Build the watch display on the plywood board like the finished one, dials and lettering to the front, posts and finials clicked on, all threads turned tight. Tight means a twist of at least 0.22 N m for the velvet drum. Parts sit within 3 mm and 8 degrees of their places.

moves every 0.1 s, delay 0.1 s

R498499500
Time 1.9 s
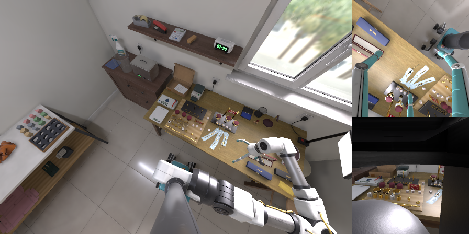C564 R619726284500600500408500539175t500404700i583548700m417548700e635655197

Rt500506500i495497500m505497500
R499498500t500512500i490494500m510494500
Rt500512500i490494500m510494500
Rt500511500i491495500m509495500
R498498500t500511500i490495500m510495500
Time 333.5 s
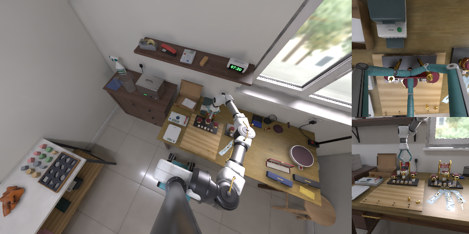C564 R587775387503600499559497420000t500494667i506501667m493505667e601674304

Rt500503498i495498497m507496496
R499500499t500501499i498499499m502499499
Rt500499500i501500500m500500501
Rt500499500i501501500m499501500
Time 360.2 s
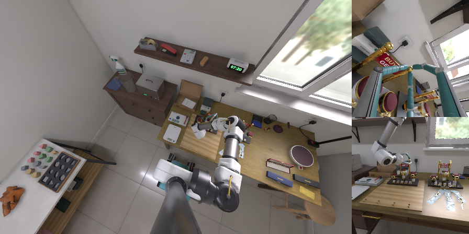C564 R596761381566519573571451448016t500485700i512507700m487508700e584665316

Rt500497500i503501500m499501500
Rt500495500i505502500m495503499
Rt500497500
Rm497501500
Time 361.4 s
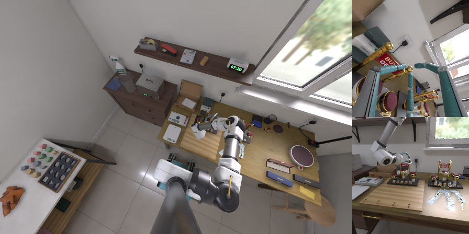C564 R595760380566519572571451448027t500480699i517510699m482510700e584665316

R491484461
R499479450
R505476443
R507477446
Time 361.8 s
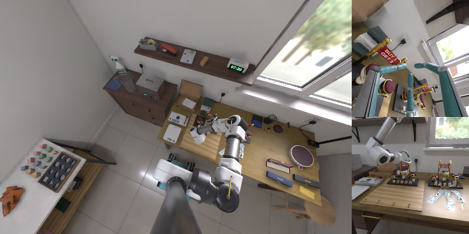C564 R593755366566519573571452449027t500480699i517510699m482510700e586662315

R506480455
R503487472
R501493486
hold
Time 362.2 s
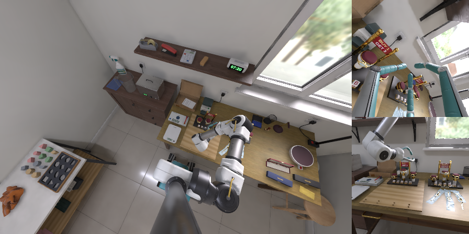C564 R594749353566519573571452449027t500480699i517510699m482510700e591658314

R499499499
hold
hold
hold
hold
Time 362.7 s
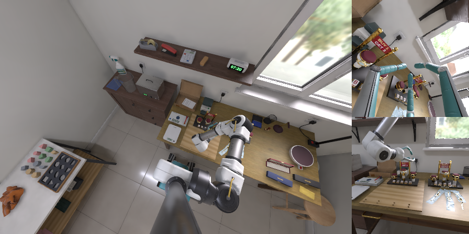C564 R595749352566519573571451448027t500480699i517510699m482510700e591658314

R498499501
hold
hold
hold
hold
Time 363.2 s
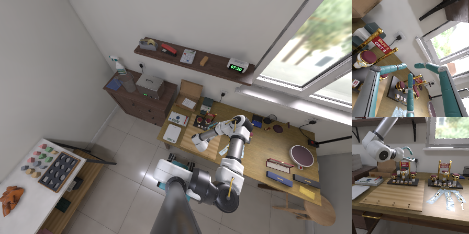C564 R595749353566519573571451448027t500480699i517510699m482510700e591658314

hold
hold
hold
hold
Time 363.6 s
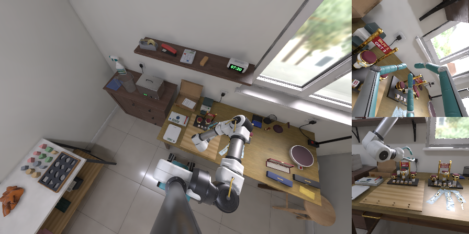C564 R595749353566519573571451448027t500480699i517510699m482510700e591658314

hold
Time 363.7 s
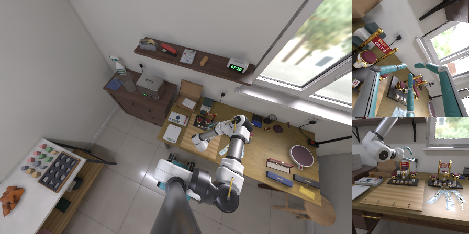C564 R595749353566519573571451448027t500480699i517510699m482510700e591658314

hold
hold
hold
hold
hold
hold
hold
hold
R498498499
done
